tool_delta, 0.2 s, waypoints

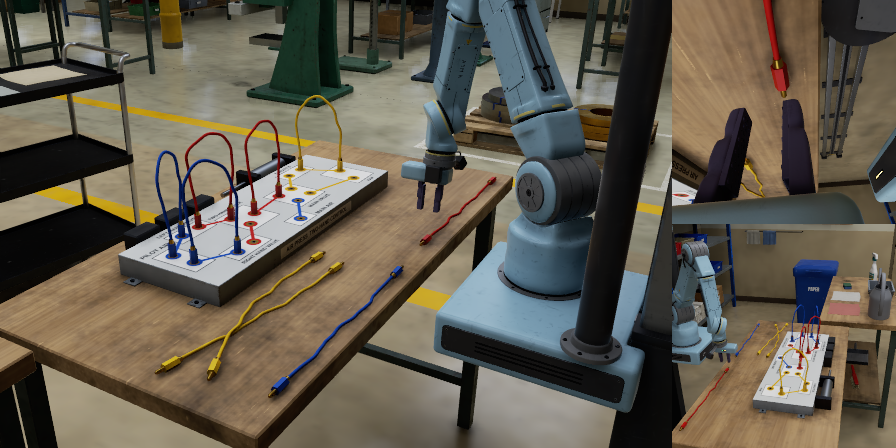R 217 604 1420, -7 99 -13, 90 0 -44, 26. Base. Camera 685, 0 42 91, 100 -1 0

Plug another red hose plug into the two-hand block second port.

R501507507502487512500 B500500500
